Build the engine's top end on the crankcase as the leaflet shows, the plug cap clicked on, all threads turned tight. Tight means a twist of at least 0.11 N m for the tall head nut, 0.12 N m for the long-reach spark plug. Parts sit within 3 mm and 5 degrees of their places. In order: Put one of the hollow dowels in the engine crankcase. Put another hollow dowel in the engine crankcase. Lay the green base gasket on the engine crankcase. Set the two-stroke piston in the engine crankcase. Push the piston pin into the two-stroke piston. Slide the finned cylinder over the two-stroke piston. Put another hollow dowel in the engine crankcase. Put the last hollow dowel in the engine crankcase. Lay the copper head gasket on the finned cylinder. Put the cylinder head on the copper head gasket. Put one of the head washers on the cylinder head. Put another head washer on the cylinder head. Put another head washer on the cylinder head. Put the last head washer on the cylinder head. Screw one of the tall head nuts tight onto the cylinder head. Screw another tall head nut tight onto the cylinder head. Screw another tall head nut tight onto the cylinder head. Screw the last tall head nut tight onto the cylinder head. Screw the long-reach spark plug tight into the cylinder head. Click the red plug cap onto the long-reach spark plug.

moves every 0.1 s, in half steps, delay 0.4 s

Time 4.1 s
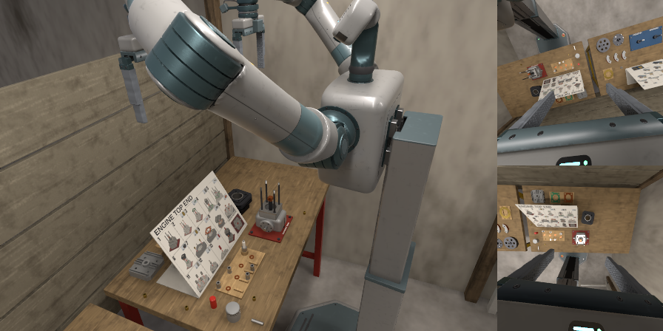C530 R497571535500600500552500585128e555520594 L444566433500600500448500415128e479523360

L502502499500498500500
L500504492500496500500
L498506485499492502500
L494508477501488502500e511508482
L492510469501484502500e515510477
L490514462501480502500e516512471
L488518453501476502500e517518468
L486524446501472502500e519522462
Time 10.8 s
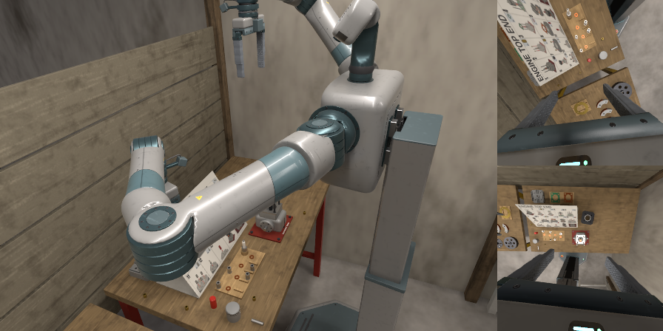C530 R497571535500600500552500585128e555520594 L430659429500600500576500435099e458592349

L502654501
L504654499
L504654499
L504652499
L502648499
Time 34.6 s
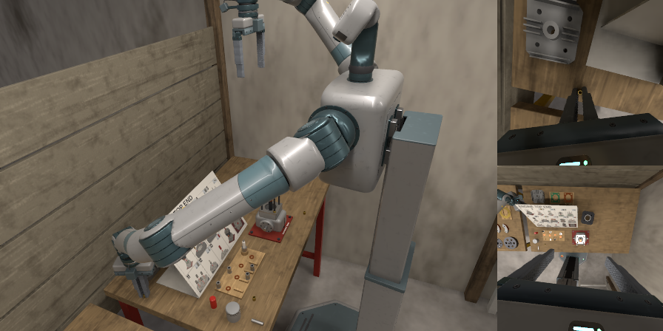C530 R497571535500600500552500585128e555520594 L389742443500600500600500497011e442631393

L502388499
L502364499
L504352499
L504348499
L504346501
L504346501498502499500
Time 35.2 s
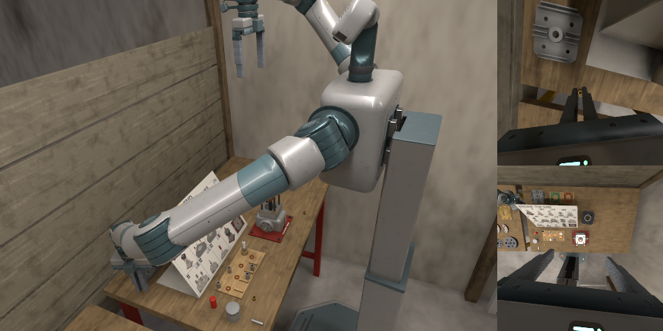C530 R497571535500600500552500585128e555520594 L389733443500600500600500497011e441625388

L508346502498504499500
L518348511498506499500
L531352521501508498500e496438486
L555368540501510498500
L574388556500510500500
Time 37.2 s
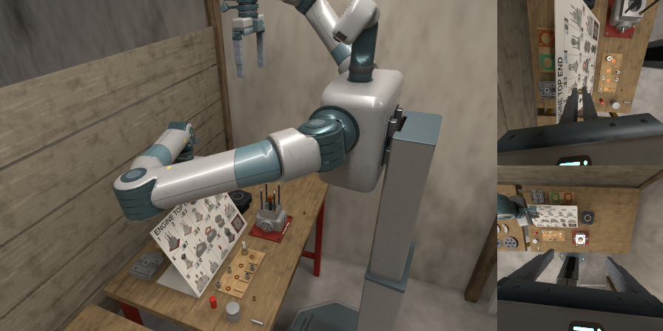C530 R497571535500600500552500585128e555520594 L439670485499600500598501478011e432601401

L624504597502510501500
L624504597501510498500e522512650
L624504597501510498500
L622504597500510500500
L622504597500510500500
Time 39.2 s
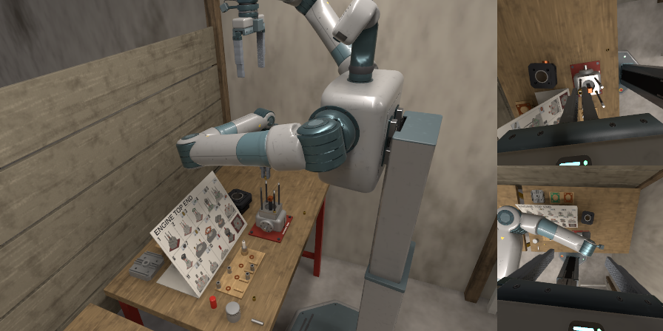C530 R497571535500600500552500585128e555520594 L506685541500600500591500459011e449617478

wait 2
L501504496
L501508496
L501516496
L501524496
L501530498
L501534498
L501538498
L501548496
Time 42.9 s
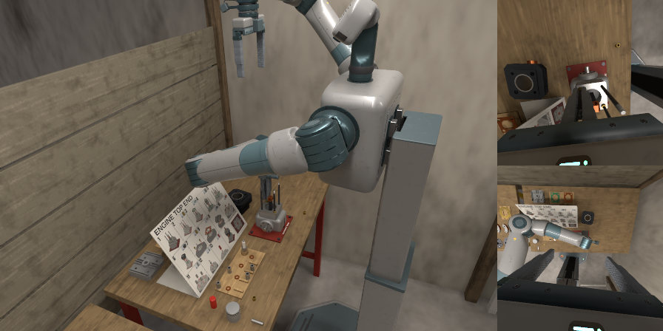C530 R497571535500600500552500585128e555520594 L506713540500600500591500459008e453633475

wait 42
L501508498
L501514498
L501520498
L501524498
L501528498
L501534498
L501536498
L501538498
L501538496500500500497
hold
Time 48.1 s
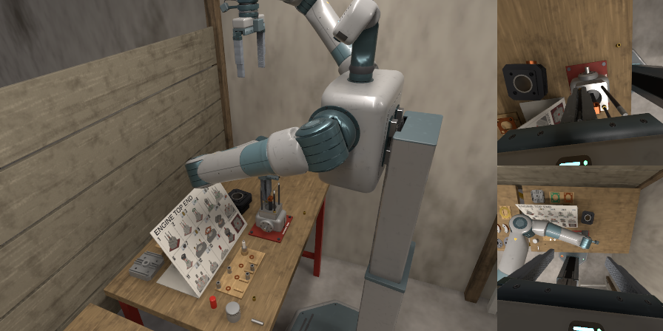C530 R497571535500600500552500585128e555520594 L506714540500600500591500459008e454634475

hold
hold
hold
hold
L501518496
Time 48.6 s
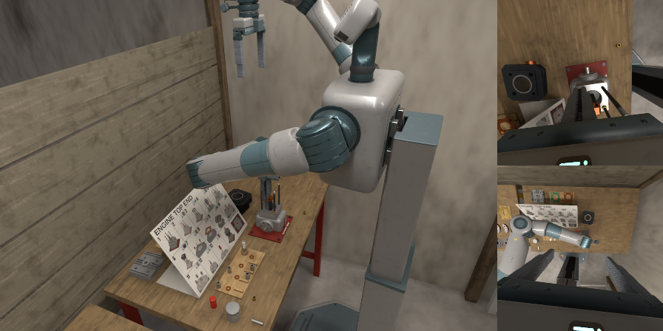C530 R497571534500600500552500585128e555520594 L506715540501600500591500459008e454634475

L501500496
L501496496
hold
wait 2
L501496498
hold
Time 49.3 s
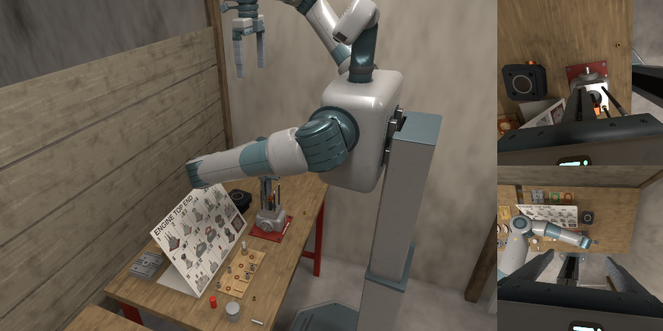C530 R497571535500600500552500585128e555520594 L506715540501600500591500459008e453634474

L501492498499500502512
L501476498
L501452498
L502420499
L502392499
L501368498
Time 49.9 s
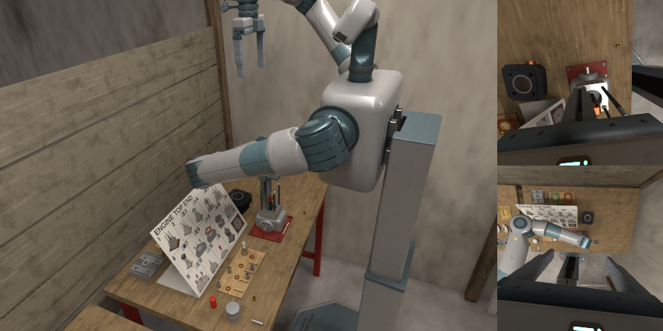C530 R497571535500600500552500585128e555520594 L506715540500600500591500459019e453634474

L495360495
L466372488
L433394479500500500540
L397424469498500499540
L372448462498500499540
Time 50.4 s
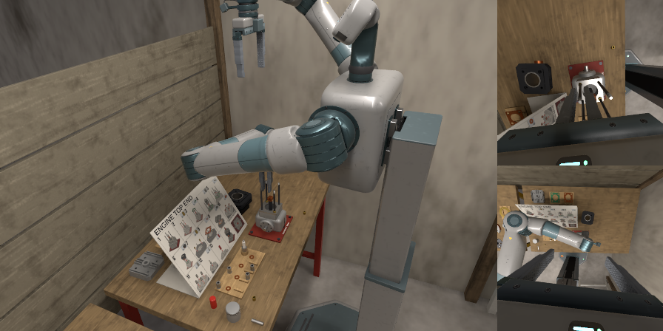C530 R497571535500600500552500585128e555520594 L506699540500600500591500459020e451626476

L358464458498500499538
L354470459
L354474459e455460400
L354474459
L352474458
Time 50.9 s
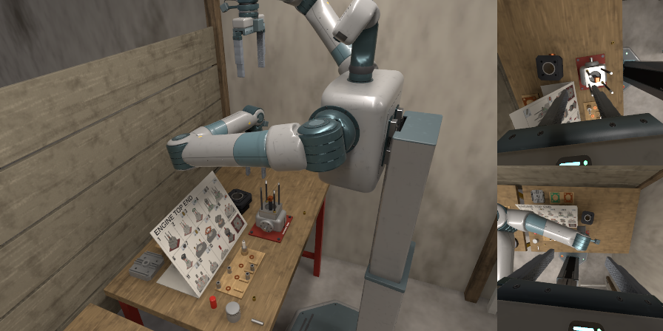C530 R497571535500600500552500585128e555520594 L493679537500600500591500459068e442612469

L352474458
L352474458
L352474458
L354474459
L354474459
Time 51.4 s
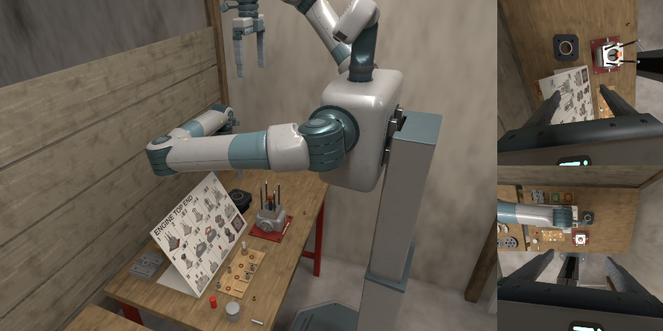C530 R497571535500600500552500585128e555520594 L467674529500600500591499459098e434605450

L352478458
L352488458
L356508459
L363534461
L385572467
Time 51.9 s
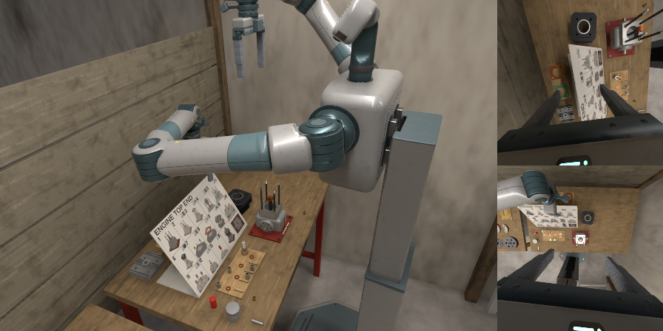C530 R497571535500600500552500585128e555520594 L436669521501600500591499459098e430600436

L410606474
L441632481
L465646490
L487654496
L497658497
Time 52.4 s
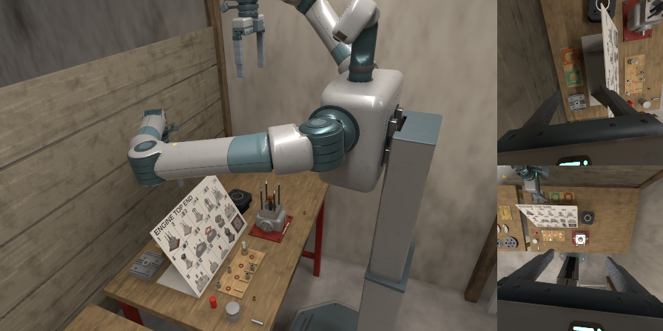C530 R497571535500600500552500585128e555520594 L411670514501600500591499459098e430600431

L501660498
L502658499
L502654499501500502500
L502644501
L502620499
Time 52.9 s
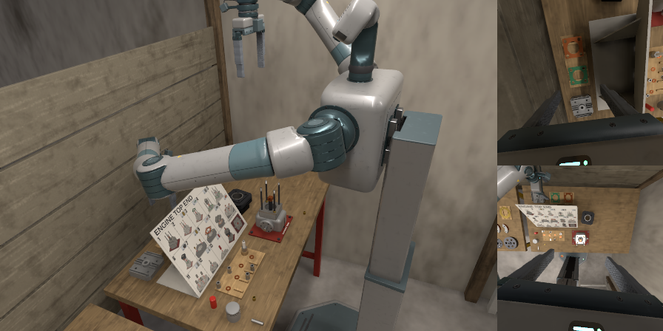C530 R497571535500600500552500585128e555520594 L400698511501600500591499459098e432614434

L502590501
L500556500
hold
hold
L502504499
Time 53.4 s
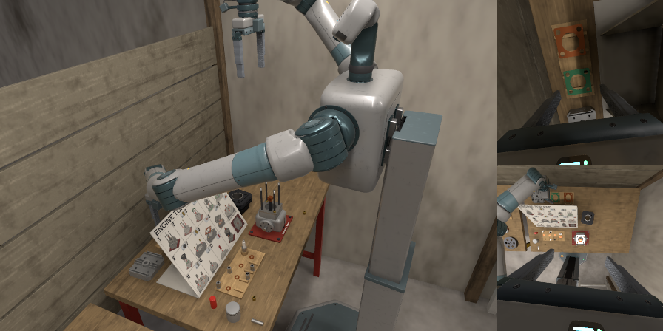C530 R497571535500600500552500585128e555520594 L400726511501600500591499459098e438629441

hold
hold
hold
hold
L504500501
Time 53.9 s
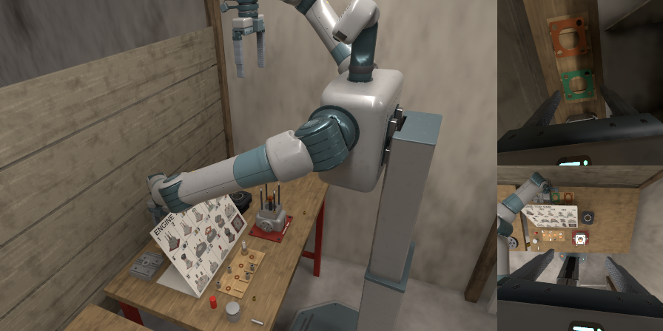C530 R497571535500600500552500585128e555520594 L400733511500600500591500459098e440632444

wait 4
L500516506
L499532512
L500544515
L499542510
L500530506
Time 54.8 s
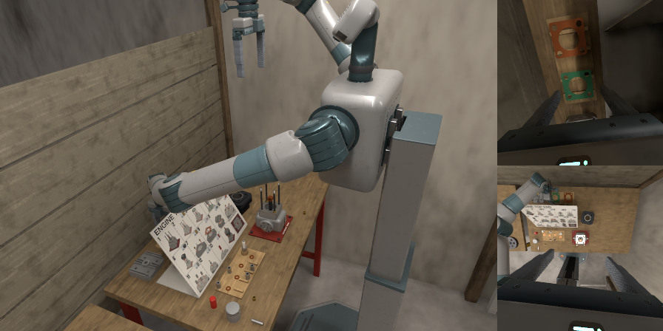C530 R497571535500600500552500585128e555520594 L400734511500600500591500459098e440632444

L500518500
hold
hold
hold
L502500499500500500496
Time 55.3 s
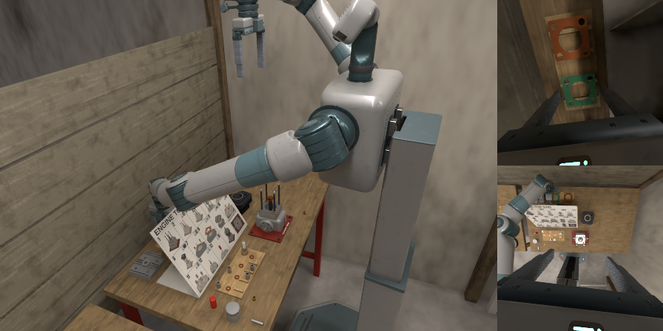C530 R497571535500600500552500585128e555520594 L400740513500600500591500459098e444636450

hold
L502500499
L502500499500500500496
hold
L502500499500500500496
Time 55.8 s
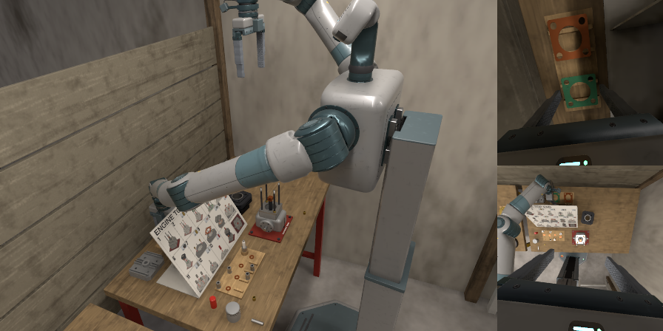C530 R497571535500600500552500585128e555520594 L400741513500600500591500459094e444637450

hold
L501500498500500500496
hold
L500500500500500500496
L502500501
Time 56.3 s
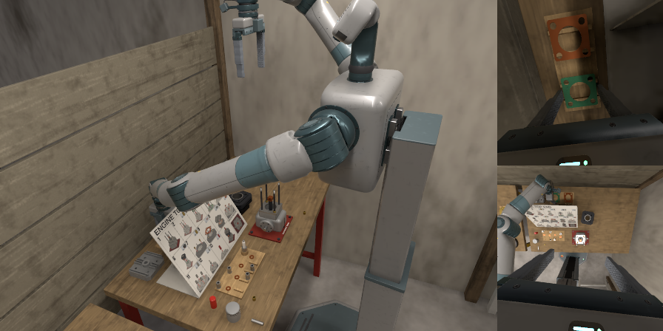C530 R497571535500600500552500585128e555520594 L400741513500600500591500459086e444637450

L502500501500500500496
hold
L502500499
hold
hold
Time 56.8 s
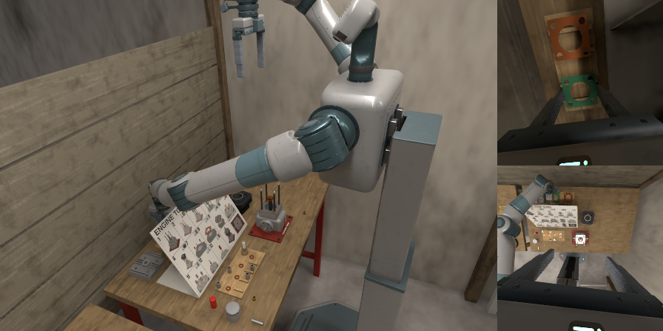C530 R497571535500600500552500585128e555520594 L400741513500600500591500459081e444637451

L502484499
L502462499
L502430499
L502404499
L502382499
L502368499
L502362499
L503360497
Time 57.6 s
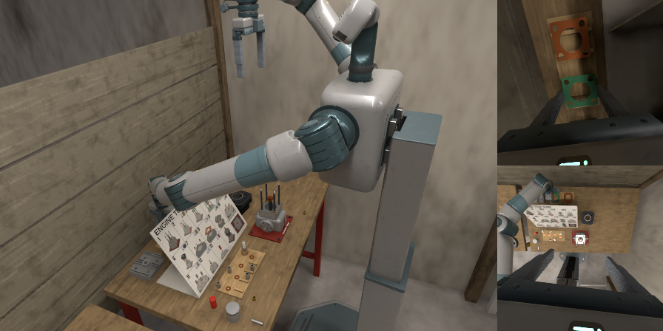C530 R497571535500600500552500585128e555520594 L400737513500600500591500459081e442634448

L505360497
L505360497
L502360499
L502360499
L502366499
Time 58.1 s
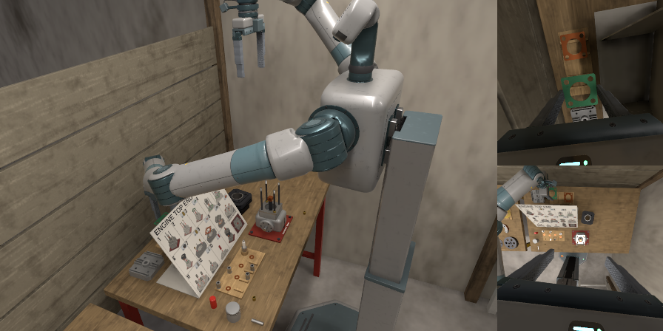C530 R497571535500600500552500585128e555520594 L400712513500600500591500459081e435621439

L502376499
L504398499
L504422499
L502454499
hold
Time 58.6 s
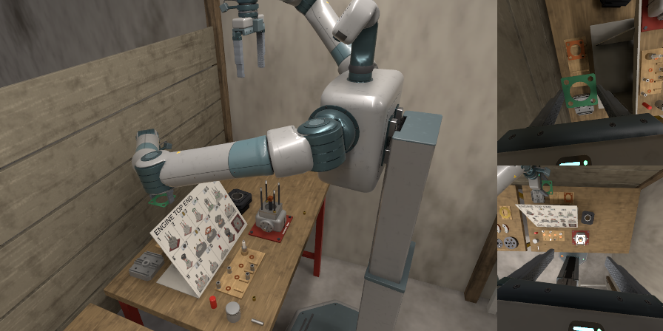C530 R497571535500600500552500585128e555520594 L400685513500600500591500459081e431607434

hold
hold
hold
hold
B498494501
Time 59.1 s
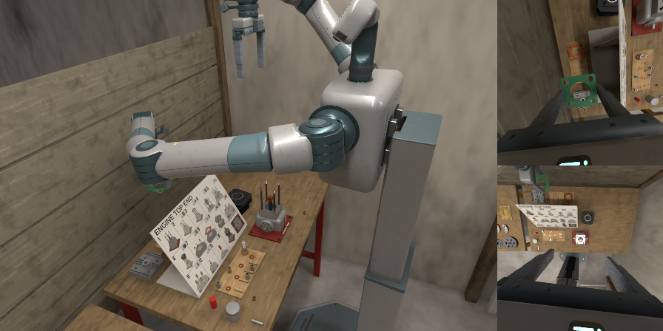C530 R497571535500600500552500585128e555520594 L400671513500600500591500459081e430600434

L502500499 B494485503
B490473506
B486462508
B483453510
B481446511
B479441513
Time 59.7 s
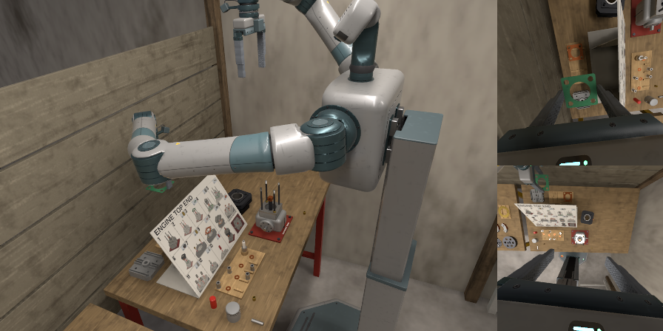C530 R498571536501600500551499586128e556520596 L402671514501600500591499459081e432600435

B478437514
B477437514
B478438513
B479441512
B481446511
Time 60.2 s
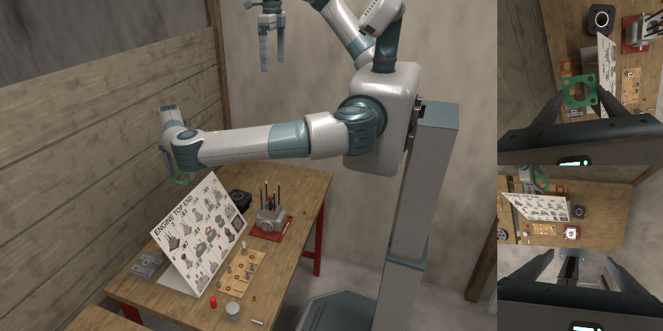C530 R519571552500600500548500588128e572520612 L423670525500600500593500463081e454600446

B483453510
B486462508
B489472506
B494484503
hold
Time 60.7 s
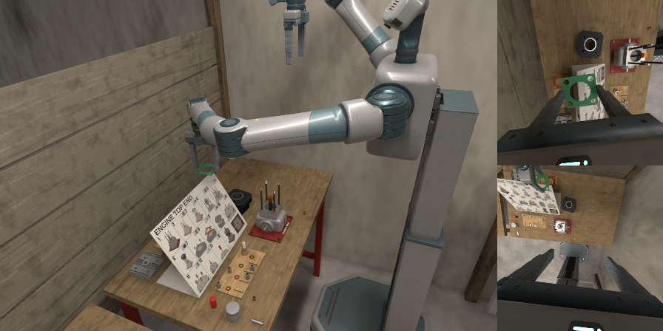C530 R541571570500600500544500590128e591520633 L446670540500600500594500467081e481600462

hold
L511500491 B500500500
L533496486500502500500
L566502479500504500500
L594514470500506500500
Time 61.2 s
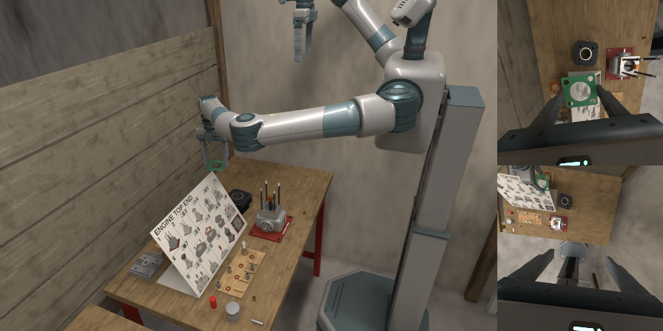C530 R548571577500600500543500590128e599520642 L454670545500600500595500469081e492600469

L613530461500506500500
L623538454501506498500
L630540452501506498500
L634542451501508498500
L636540451
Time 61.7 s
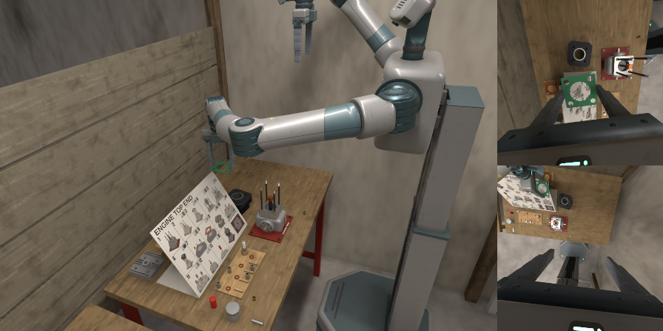C530 R548571576500600500543500590128e599520642 L463671541499600500594501467081e492600463

L636540453501508498500
L630538453
L618538457499506498500
L592540468499506498500e509520476
L562538478
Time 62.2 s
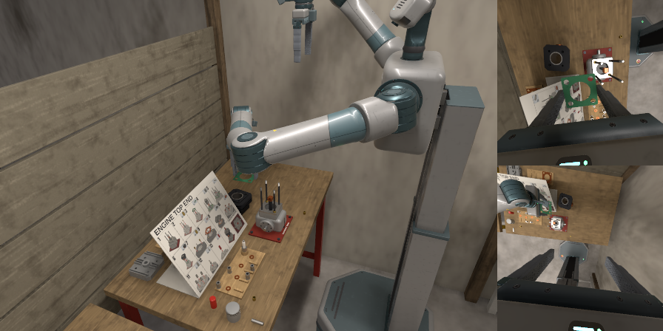C530 R547571576500600500543500590128e599520642 L487679532499600500593501463081e494605449

L534530489
hold
hold
L504502499
hold
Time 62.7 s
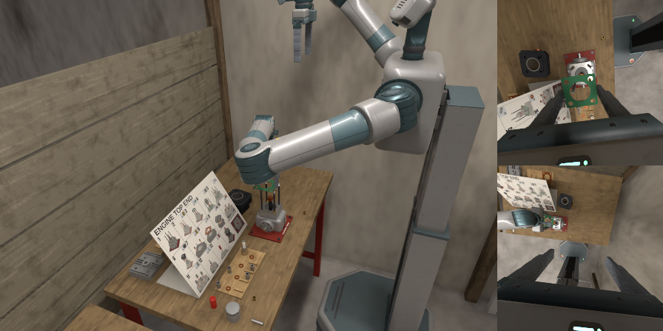C530 R547571576500600500543500590128e599520642 L506686526500600500591500459081e497610442

hold
L509500513
L514502523
L518502530
L517504528
L514504518502500501500
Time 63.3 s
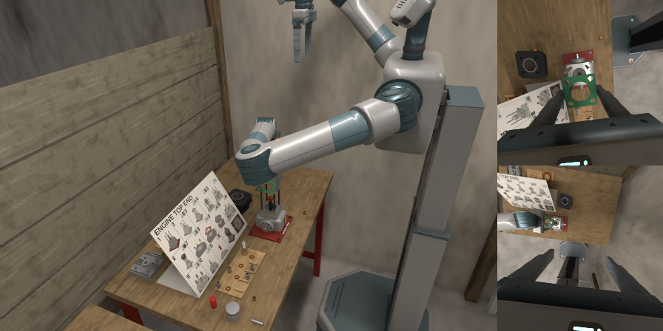C530 R547571576500600500543500590128e599520642 L507687526500600500591500459081e497611442

L507506510
L503514503
L502528501
L502552501
L502574501
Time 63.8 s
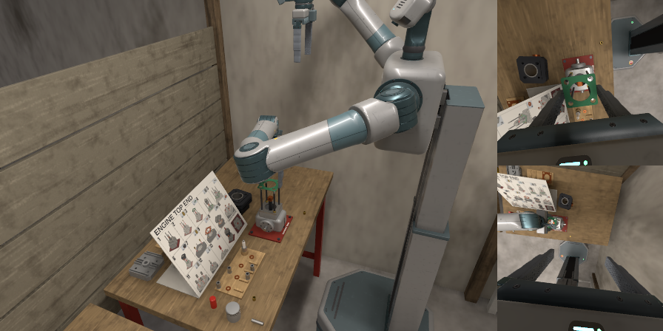C530 R547571576500600500543500590128e599520642 L509688530500600500591500459081e496612447

L502596501
L502610499
L502606499
L502590499
L502564501
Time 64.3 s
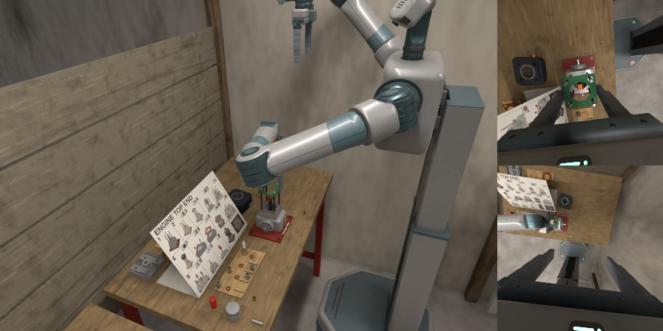C530 R547571576500600500543500590128e599520642 L509696531500600500591500459081e497616447

L502544499
L502530501
L502522499
L502516501
hold
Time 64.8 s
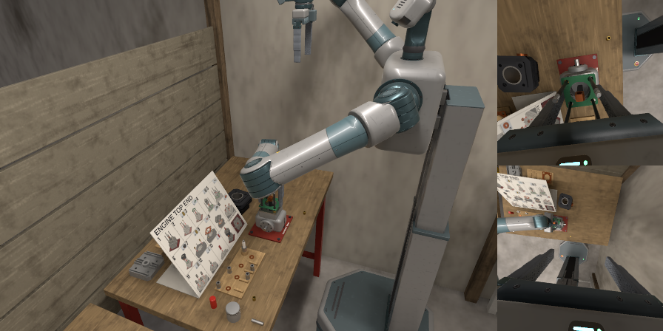C530 R547571576500600500543500590128e599520642 L509713531500600501591500459081e500626448

L502504501
hold
hold
L502500501500500500517
hold
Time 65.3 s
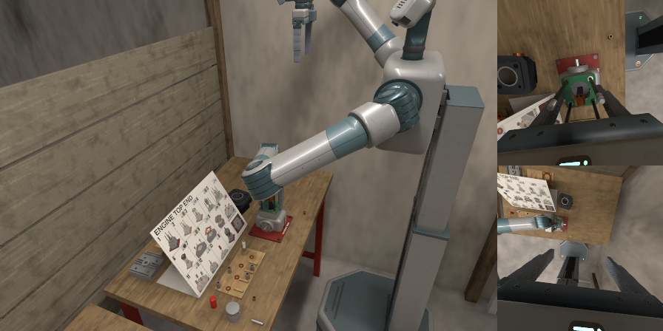C530 R547571576500600500543500590128e599520642 L509717531500600501591500459081e501628449

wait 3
L502500499
hold
hold
L502480499
L502456499e490472499
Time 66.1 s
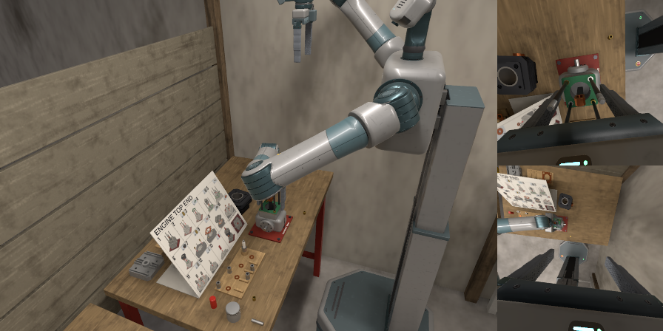C530 R547571576500600500543500590128e599520642 L509717531500600501591500459098e501629449

L500418500e482450497
L500388500
L502366499
L502358494
L494376469
L481406441
L469454404498510499500
